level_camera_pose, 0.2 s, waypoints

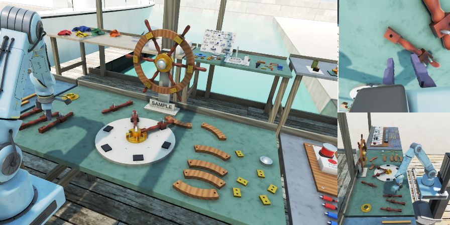R -522 577 929, -2 100 -1, -40 0 92, 34. Base. Camera 651, 4 48 88, 100 -8 0
R370644482498600499460500592034 B500500500

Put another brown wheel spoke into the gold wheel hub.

R353644482499600499437500577034
